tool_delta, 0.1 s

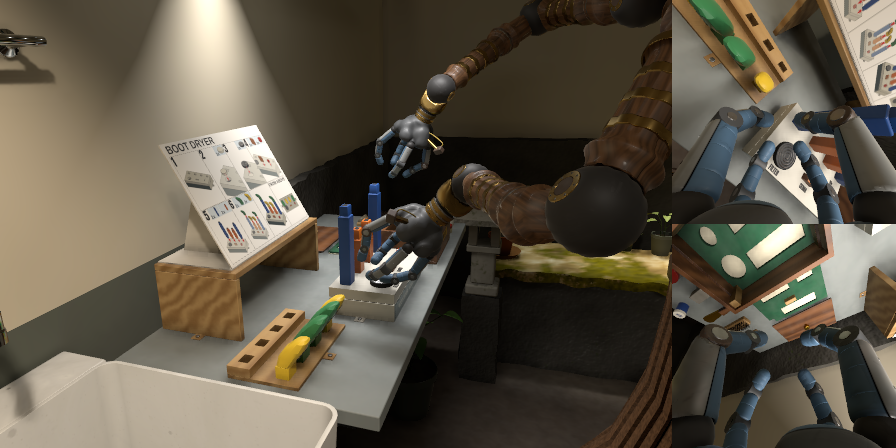R 175 287 1619, -45 84 31, -88 -48 2, 70, tips 0 -45 178, 45 0 179, 0 45 179, -45 0 179. L 74 414 1076, -67 69 26, -70 -71 7, 47, tips 0 34 179, 34 0 179, 0 -33 179, -34 0 179. Base. Camera 555, -1 28 96, 100 3 0

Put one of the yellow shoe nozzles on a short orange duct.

R500500500500500500499t500500500i500500500m500500500r500500500 L517505509506502483501t500500500i500500500m500500500r500500500 B500500500
